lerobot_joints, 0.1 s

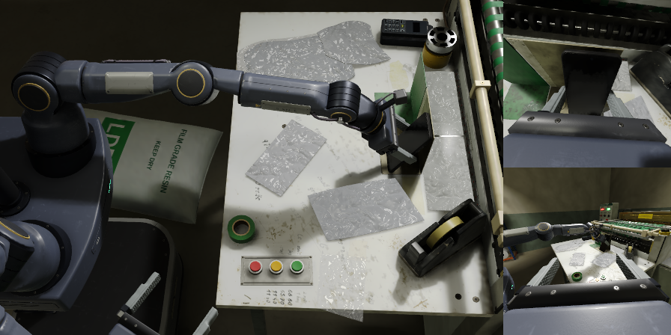R joints 33 16 -13 108 69 90 40, 429 -288 274, 50 86 -7, 87 -50 5, 110. L joints -2 88 31 7 121 -43 12, 868 156 79, 71 1 -70, 2 -100 0, 74. Torso joints 440. Camera 615 -605 1232, -7 51 -86, 100 5 -5
{"right_j1.pos": 32.7, "right_j2.pos": 16.1, "right_j3.pos": -12.5, "right_j4.pos": 108.0, "right_j5.pos": 68.5, "right_j6.pos": 89.9, "right_j7.pos": 39.9, "right_grip.pos": 100, "left_j1.pos": -2.4, "left_j2.pos": 88.1, "left_j3.pos": 31.0, "left_j4.pos": 6.9, "left_j5.pos": 120.6, "left_j6.pos": -43.5, "left_j7.pos": 12.0, "left_grip.pos": 68, "t1.pos": 440.5}

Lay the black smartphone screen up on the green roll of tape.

{"right_j1.pos": 32.7, "right_j2.pos": 16.0, "right_j3.pos": -12.5, "right_j4.pos": 108.0, "right_j5.pos": 68.5, "right_j6.pos": 89.9, "right_j7.pos": 40.0, "right_grip.pos": 100, "left_j1.pos": 0.9, "left_j2.pos": 77.5, "left_j3.pos": 24.3, "left_j4.pos": 27.1, "left_j5.pos": 121.8, "left_j6.pos": -38.1, "left_j7.pos": 24.0, "left_grip.pos": 55, "t1.pos": 440.0}
